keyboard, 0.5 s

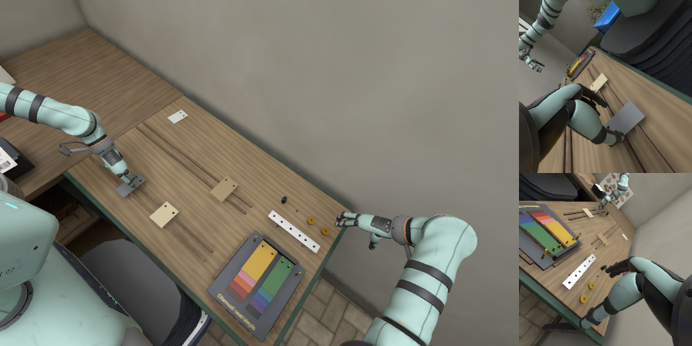R 316 573 177, 0 100 0, -79 0 61, 81, tips 13 -10 103, 18 89 104, 3 90 105. L -346 692 364, 2 100 -1, -79 2 62, 35, tips 13 -7 105, 13 -72 105, 5 -36 62. Base. Camera 1599, 10 85 51, 99 -11 0

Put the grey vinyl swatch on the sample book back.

L> f1
